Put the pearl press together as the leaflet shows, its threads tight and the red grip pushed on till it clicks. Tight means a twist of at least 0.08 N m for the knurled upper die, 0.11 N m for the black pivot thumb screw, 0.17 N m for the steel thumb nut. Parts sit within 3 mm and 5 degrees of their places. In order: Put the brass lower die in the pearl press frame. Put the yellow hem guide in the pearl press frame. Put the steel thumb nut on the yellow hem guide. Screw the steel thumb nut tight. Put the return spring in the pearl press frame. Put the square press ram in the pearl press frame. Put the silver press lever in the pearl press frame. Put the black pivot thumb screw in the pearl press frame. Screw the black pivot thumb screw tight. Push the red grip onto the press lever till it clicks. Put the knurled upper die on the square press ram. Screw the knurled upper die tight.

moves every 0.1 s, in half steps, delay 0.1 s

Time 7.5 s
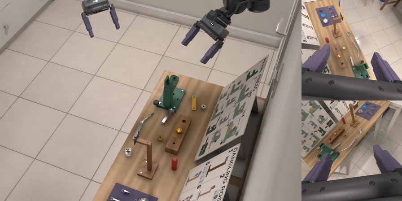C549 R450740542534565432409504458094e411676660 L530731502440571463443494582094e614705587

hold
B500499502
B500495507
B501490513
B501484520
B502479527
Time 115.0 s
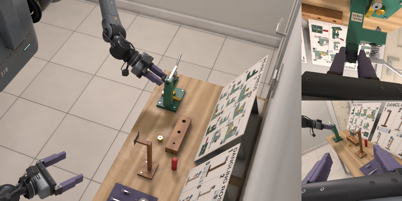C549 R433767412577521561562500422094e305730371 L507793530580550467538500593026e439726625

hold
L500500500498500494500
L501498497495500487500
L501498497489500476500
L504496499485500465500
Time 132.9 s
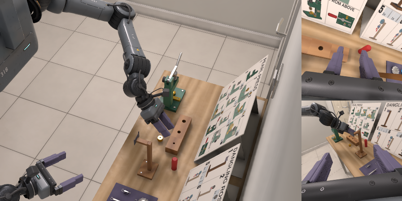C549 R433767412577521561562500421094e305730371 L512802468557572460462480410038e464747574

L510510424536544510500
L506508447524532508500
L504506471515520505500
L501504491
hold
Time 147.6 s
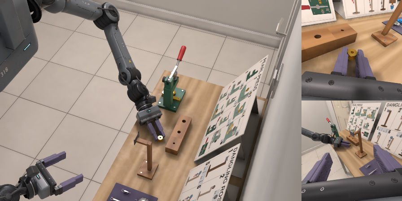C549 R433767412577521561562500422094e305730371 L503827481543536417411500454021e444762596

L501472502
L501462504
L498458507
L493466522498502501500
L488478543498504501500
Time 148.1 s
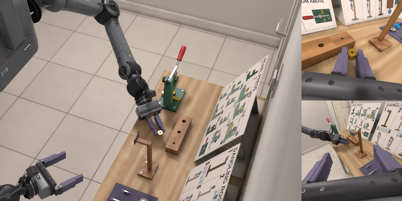C549 R433767412577521561562500422094e305730371 L503819482543536417411500454021e445758600

L481484569498506501500
L477482586498508501500
L478484594498508501500
L482486594497508503500
L487488597499510503500
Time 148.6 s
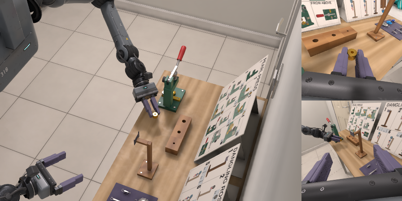C549 R433767412577521561562500422094e305730371 L498814504538535414409499459021e440747615

L494488598498510501500
L503492597498510501500
L509498597500510500500
L521502595502510499500
L535508592502510499500
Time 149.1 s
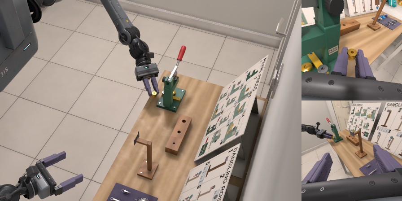C549 R433767412577521561562500422094e305730371 L497812531529535411405498468021e434734626

L548514582502510499500
L557518572501510497500
L559518555499508498500
L552518536499506498500
L539512507501504497500
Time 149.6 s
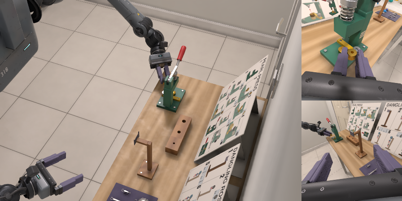C549 R433767412577521561562500422094e305730371 L511816550522535409403499476021e436735625

L527506481502502499500
L519500465502502499500
L512498459
L507496463
L503496475
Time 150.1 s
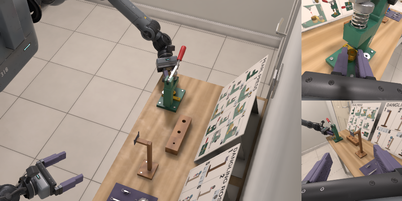C549 R433767412577521561562500422094e305730371 L517817544520536409402500479021e441739619

L502496489
hold
hold
L500496500
L503494501
L503492501
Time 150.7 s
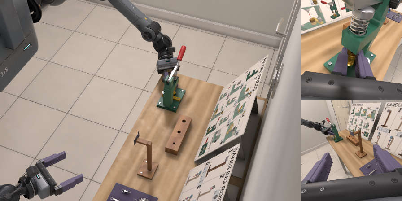C549 R433767412577521561562500422094e305730371 L518816541520536409402500479021e442739618

L501492502
L500494500
L500498500500498500500
L500498500498490501500
L500498500498482501500e485490516
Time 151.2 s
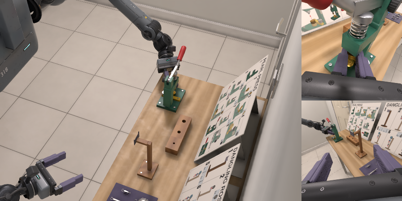C549 R433767412577521561562500422094e305730371 L518815541521536409402500478021e442738619

L500498500500474500500
L502498499500470500500
L502498499499468498500
L500498500499468498500
L500498500498468501500
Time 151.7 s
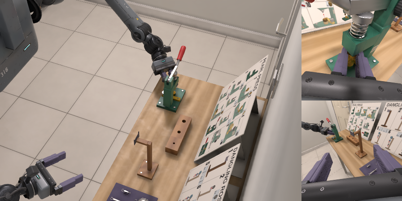C549 R433767412577521561562500422094e305730371 L518815541542536417411500455021e437736624

L500498500500468500500
L500498500499472498500
L500498500497478499500
L500498500500488500500
hold
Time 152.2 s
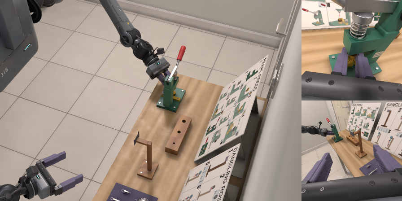C549 R433767412577521561562500422094e305730371 L518815542564536432427500432021e434737625

L500500500
L500502500
L500504500
L500506500
L500506500500500500500
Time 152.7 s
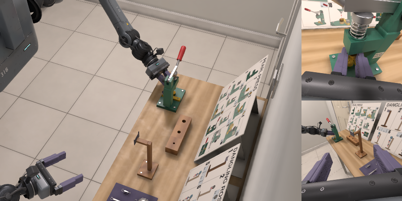C549 R433767412577521561562500422094e305730371 L518815542564536432428500431021e434737625

hold
hold
L500506500501500502514
L500506500501500502504
L502508499497502499500
L504508494491508493500
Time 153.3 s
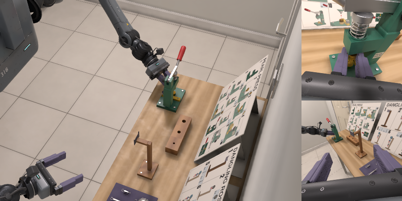C549 R433767412577521561562500422094e305730371 L518815541564535432427500431021e433737625

L507508491487512488500
L507506491484514487500
L504504494488510490500
L501502497
hold
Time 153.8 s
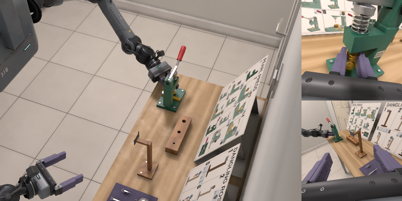C549 R433767412577521561562500422094e305730371 L520817540560521423421500439025e434745621

hold
L486500509
L477500517
L488502519
L509502512500502500500
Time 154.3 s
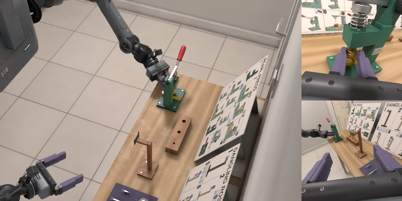C549 R433767412577521561562500422094e305730371 L517817542560521423421500438025e433744622

L528500483
L538498458
L526496460
L499496481
L472500517
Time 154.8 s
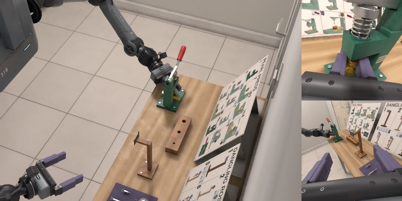C549 R433767412577521561562500422094e305730371 L522817536560521422421500439025e435747619

L460502541
L476502539
L503502518
L530500484
L539498457
